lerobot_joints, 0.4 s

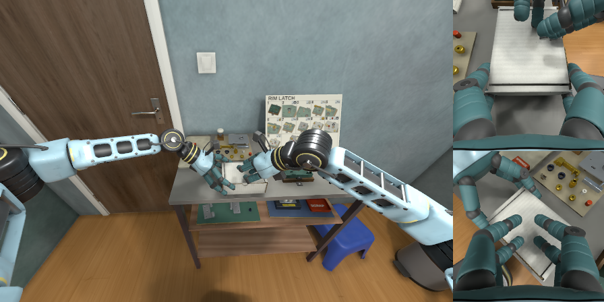R joints 69 40 -60 116 -111 69 -73, 500 -8 83, 41 56 -72, 81 -59 0, 16, tips 19 -16 131, 19 16 131, -19 16 131, -19 -15 130. L joints 102 50 -108 102 -49 42 -139, 505 58 38, 12 -73 -67, -99 -16 0, 101, tips 19 60 132, 19 -58 133, -19 -59 132, -19 59 133. Torso joints 451. Base. Camera 138 11 429, 79 10 -61, 13 -99 0
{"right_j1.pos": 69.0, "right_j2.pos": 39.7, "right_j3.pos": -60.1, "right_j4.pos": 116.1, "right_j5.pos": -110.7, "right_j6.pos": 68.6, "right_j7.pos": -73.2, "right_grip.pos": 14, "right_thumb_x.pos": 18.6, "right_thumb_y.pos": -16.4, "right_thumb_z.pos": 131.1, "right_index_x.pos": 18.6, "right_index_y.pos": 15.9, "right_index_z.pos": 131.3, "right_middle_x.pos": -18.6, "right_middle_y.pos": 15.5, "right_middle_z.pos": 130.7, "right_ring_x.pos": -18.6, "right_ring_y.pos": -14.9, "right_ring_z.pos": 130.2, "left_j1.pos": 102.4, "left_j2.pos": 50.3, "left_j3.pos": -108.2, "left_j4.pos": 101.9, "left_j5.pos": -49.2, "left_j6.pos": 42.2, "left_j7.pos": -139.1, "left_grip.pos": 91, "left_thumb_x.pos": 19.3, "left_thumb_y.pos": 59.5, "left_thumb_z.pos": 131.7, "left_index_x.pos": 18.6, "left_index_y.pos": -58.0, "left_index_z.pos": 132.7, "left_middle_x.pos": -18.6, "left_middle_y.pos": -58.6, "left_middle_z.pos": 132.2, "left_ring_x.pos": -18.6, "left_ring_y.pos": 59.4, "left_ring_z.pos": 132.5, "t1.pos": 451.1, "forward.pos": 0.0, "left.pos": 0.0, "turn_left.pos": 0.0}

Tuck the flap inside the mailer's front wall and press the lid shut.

{"right_j1.pos": 68.5, "right_j2.pos": 40.2, "right_j3.pos": -60.0, "right_j4.pos": 116.4, "right_j5.pos": -110.9, "right_j6.pos": 68.2, "right_j7.pos": -72.6, "right_grip.pos": 15, "right_thumb_x.pos": 18.7, "right_thumb_y.pos": -16.2, "right_thumb_z.pos": 131.4, "right_index_x.pos": 18.6, "right_index_y.pos": 15.8, "right_index_z.pos": 131.4, "right_middle_x.pos": -18.6, "right_middle_y.pos": 15.9, "right_middle_z.pos": 130.9, "right_ring_x.pos": -18.6, "right_ring_y.pos": -20.0, "right_ring_z.pos": 132.1, "left_j1.pos": 102.7, "left_j2.pos": 51.2, "left_j3.pos": -107.9, "left_j4.pos": 102.1, "left_j5.pos": -48.9, "left_j6.pos": 42.9, "left_j7.pos": -139.4, "left_grip.pos": 97, "left_thumb_x.pos": 19.3, "left_thumb_y.pos": 63.4, "left_thumb_z.pos": 131.8, "left_index_x.pos": 18.6, "left_index_y.pos": -61.3, "left_index_z.pos": 132.7, "left_middle_x.pos": -18.6, "left_middle_y.pos": -62.4, "left_middle_z.pos": 132.0, "left_ring_x.pos": -18.6, "left_ring_y.pos": 61.2, "left_ring_z.pos": 132.4, "t1.pos": 450.9, "forward.pos": 0.0, "left.pos": 0.0, "turn_left.pos": 0.0}
